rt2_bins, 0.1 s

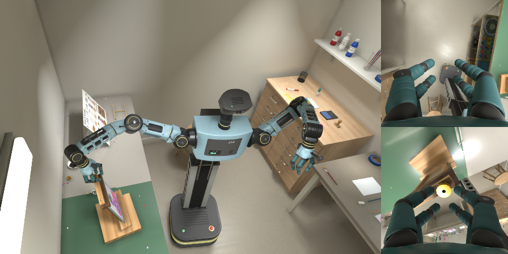R 202 -680 419, -6 33 -94, -96 23 14, 35, tips 18 -26 131, 19 25 131, -19 16 129, -19 -17 128. L 339 335 612, 31 0 -95, 26 -96 9, 36, tips 19 26 131, 19 -26 131, -19 -26 131, -19 26 131. Base. Camera 998 -429 1589, -69 18 -70, 13 98 12

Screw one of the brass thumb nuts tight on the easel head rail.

0 127 128 128 129 126 133 175 128 128 128 128 128 128 128 128 128 128 128 128 128 128 128 128 128 128 172 128 128 128 128 128 128 128 128 128 128 128 128 128 128 128
